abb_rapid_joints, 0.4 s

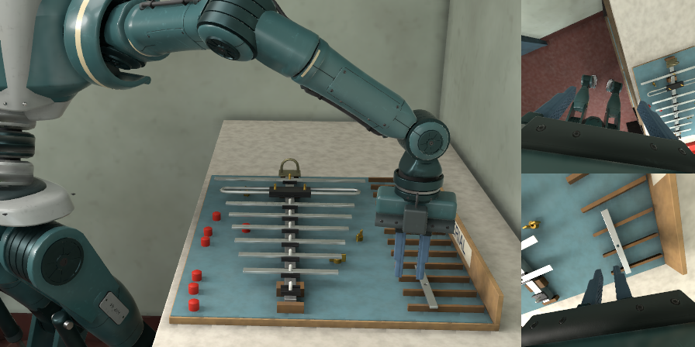R joints 55 113 -98 74 -62 57 -71, 119 -722 70, 0 1 -100, 39 -92 -1, 20. L joints 110 14 -81 101 -68 99 -90, 352 -10 337, 0 0 -100, 0 -100 0, 110. Torso joints 385. Base. Camera -775 -1076 564, 77 54 -34, 57 -82 0
T_ROB_R: MoveAbsJ [55.4,113.1,-98.2,74.4,-62.2,57.1,-71.1], vmax, fine, tool0;
T_ROB_R: g_MoveTo 19.9;
T_ROB_L: MoveAbsJ [110.4,14.1,-81.1,101.1,-67.6,99.1,-89.7], vmax, fine, tool0;
T_ROB_L: g_MoveTo 110.0;
Set_torso [384.8];
Set_base [0.0,0.0,0.0];

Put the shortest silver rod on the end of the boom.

T_ROB_R: MoveAbsJ [58.0,106.6,-100.5,62.6,-59.5,59.6,-86.2], vmax, fine, tool0;
